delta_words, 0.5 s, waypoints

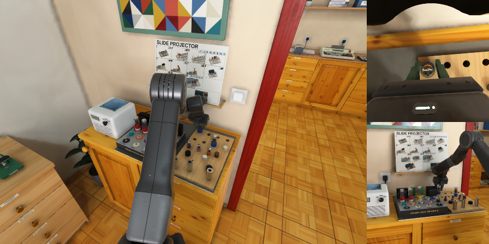R 105 631 838, 20 91 37, 89 -1 -46, 40. Base. Camera 689, 0 58 81, 100 0 0

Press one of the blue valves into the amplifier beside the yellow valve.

R right 0 close 40
